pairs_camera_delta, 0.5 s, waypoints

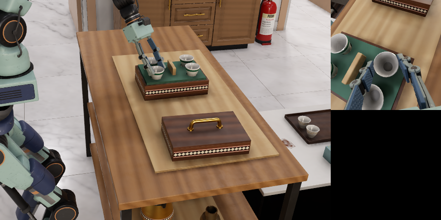R -37 -164 1698, 43 89 13, -61 39 -69, 55. Base. Camera 897, 4 -84 -54

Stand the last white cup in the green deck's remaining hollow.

position x=+0 y=+1 z=+1 rotation rx=+0.0 ry=+0.4 rz=+0.3 grip=+11 | base forward=+0 left=+0 turn_left=+0.0
